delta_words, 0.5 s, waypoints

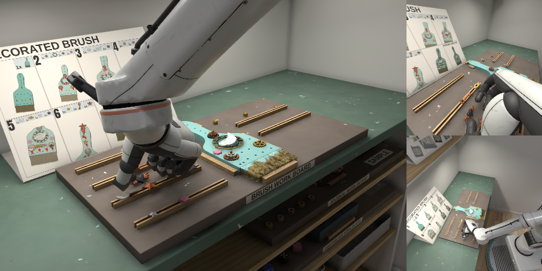R -136 359 631, -40 87 28, 55 -1 83, 27, tips 23 33 155, 24 100 157, 9 62 105, -14 57 94, -30 56 85. Base. Camera 1205, -2 41 91, 100 4 0

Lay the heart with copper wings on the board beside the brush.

R left 7 down 15 away 8 tipaway 3 cw 11 tipleft 3 open 1t500500500m500500500r500500499l500500500
